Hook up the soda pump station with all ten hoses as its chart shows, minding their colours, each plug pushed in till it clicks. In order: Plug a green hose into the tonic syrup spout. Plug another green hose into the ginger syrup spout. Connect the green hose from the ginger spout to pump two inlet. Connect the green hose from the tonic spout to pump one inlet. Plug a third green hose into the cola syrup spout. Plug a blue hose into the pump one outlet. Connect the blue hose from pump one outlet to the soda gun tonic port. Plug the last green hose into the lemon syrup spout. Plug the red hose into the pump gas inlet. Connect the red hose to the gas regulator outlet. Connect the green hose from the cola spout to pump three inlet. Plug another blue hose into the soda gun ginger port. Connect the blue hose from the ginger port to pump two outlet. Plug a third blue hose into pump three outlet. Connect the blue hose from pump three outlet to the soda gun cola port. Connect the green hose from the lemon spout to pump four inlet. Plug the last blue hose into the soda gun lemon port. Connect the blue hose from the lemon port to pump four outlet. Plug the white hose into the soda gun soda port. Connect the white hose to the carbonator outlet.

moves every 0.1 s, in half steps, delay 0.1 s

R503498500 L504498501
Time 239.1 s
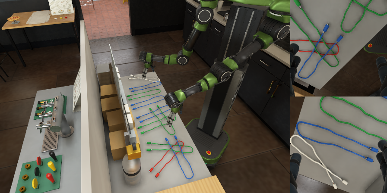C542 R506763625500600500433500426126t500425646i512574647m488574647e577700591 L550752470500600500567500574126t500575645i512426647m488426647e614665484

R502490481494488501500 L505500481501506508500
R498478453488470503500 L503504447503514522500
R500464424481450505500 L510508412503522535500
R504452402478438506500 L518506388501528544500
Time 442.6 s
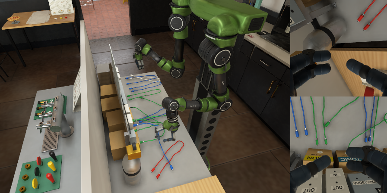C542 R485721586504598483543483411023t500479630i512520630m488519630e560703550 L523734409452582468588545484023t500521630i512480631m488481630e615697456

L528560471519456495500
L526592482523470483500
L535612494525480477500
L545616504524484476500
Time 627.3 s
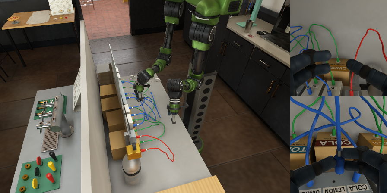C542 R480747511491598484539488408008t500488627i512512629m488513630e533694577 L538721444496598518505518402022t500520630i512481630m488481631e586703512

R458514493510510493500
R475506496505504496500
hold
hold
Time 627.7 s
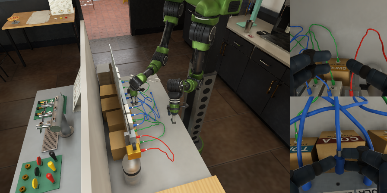C542 R473750509495600491533493406008t500488627i512512629m488513630e527689571 L538721444496598518505518402022t500520630i512481630m488481631e586703513

R500498503
hold
hold
hold
R492498501
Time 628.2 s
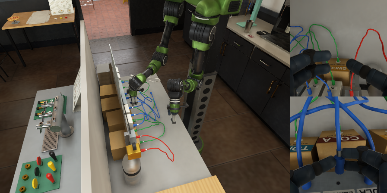C542 R473750509495600491533493406008t500488627i512512629m488513630e527689571 L538721444496598518505518402022t500520630i512481630m488481631e586703512

R484498501
R480498500500502497500
R482498501
R484498501
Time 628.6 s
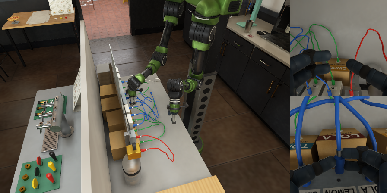C542 R470750509496600491533493406008t500488627i512512629m488513630e525688570 L538721444496598518505518402022t500520630i512481630m488481631e586703512

R490498500
R488498499
R486498499
R480496497
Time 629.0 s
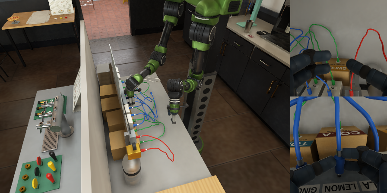C542 R467750508497600491532493406008t500488627i512512629m488513630e523686568 L538721444496598518505518402022t500520630i512481630m488481631e586703512

R475496496
R471496495
R466498494
R469496494499500502500
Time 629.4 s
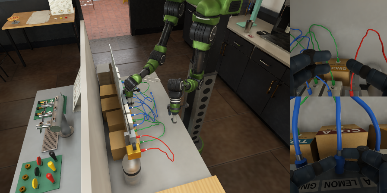C542 R465750508497600492532493406008t500488626i512512629m488513630e521684566 L539721444496598518505518402022t500520630i512481630m488481631e586703512

hold
R478496496
hold
hold
